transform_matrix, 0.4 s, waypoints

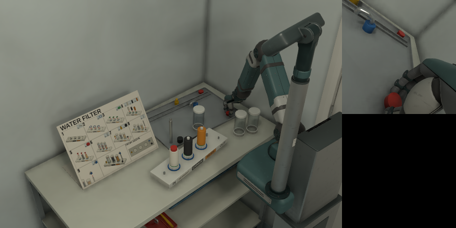R 591 -192 19, 0 0 -100, 93 -37 -1, 23, tips 15 27 125, 24 65 126, 6 66 125. Base. Camera -696 1084 1378, 65 -46 -61, -58 -81 -1
matrix: 0.366 0.931 -0.005 0.591 0.931 -0.366 0.003 -0.192 0.001 -0.005 -1.000 0.019; gripper: 0.023; thumb: 0.015 0.027 0.125; index: 0.024 0.065 0.126; middle: 0.006 0.066 0.125
base: 0.000 0.000 0.000

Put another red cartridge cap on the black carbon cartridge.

matrix: 0.349 0.937 -0.005 0.586 0.937 -0.349 0.004 -0.179 0.002 -0.006 -1.000 0.050; gripper: 0.008; thumb: 0.016 0.038 0.122; index: 0.023 0.058 0.124; middle: 0.006 0.062 0.124
